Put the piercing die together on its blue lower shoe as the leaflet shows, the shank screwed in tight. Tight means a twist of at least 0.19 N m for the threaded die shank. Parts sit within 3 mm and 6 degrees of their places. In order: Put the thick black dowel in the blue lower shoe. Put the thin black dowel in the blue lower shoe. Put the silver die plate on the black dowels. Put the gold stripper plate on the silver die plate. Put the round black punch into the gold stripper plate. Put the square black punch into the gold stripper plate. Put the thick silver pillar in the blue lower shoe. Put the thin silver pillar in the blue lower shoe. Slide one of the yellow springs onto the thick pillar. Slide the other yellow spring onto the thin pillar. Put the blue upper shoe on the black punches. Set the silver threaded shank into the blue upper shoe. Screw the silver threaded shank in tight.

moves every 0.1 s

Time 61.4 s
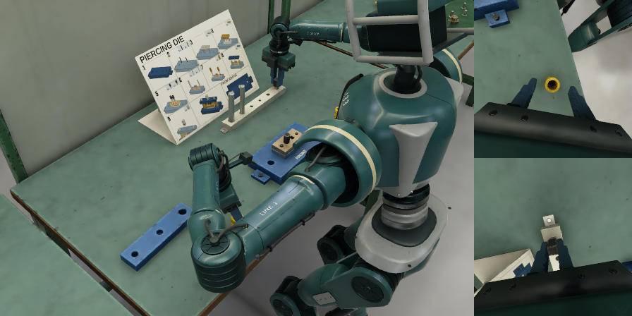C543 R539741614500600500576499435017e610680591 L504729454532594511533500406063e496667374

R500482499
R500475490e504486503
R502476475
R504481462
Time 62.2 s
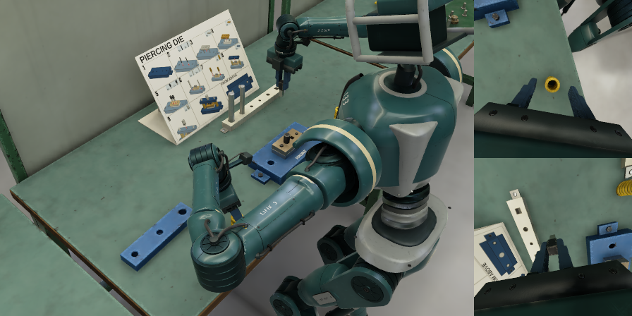C543 R541726586500600500576500435017e616674593 L504729454532594511533500406063e496667374

R504489448
R504488447
R504488448
R504488449
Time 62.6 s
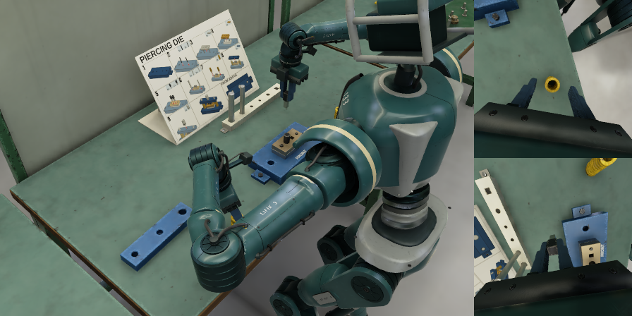C543 R543721563500600500576500435017e613673593 L504729454532594511533500406063e496667374

R504489449
R504490448
R504492448
R503498455
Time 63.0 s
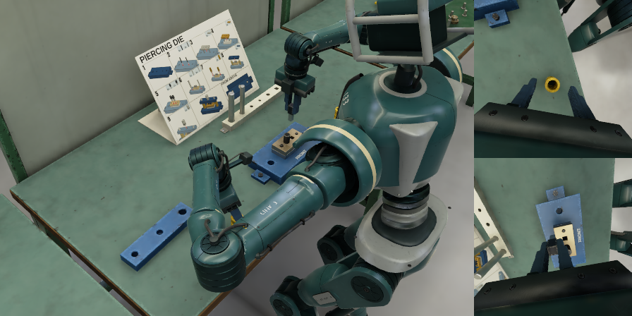C543 R545717543500600500576500435017e602673590 L504729454532594511533500406063e496667374

R502508468
R502511481
R501507491
hold
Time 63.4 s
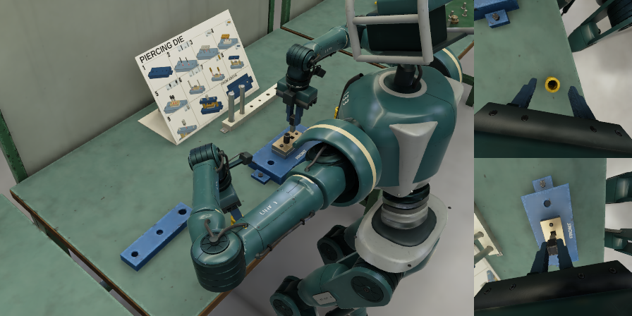C543 R545720534500600500576500435017e597675588 L504729454532594511533500406063e496667374

hold
hold
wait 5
R500505500
R500510499
